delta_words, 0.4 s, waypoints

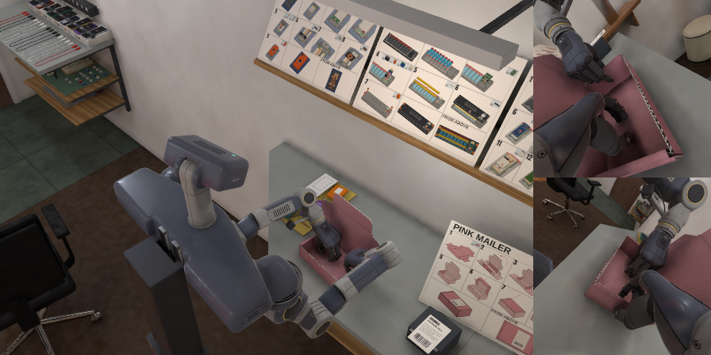R 228 1501 1113, 0 100 0, -60 0 80, 4, tips 16 35 123, 19 64 125, 6 45 67, -10 41 60, -21 41 54. L 147 1528 1230, 5 100 2, -68 2 74, 24, tips 15 -30 123, 24 -69 125, 6 -71 125, -10 -41 64, -21 -40 58. Base. Camera 1545, -3 68 73, 100 5 0

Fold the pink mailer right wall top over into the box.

R right 1 down 3 near 1 tipleft 1 close 4t502527488i502471487m500499499r500501499l500500500 L left 4 down 16 away 1 ccw 1 tipleft 1 open 7t500506502i500499500m500500500r500500500l501500499 B500500500
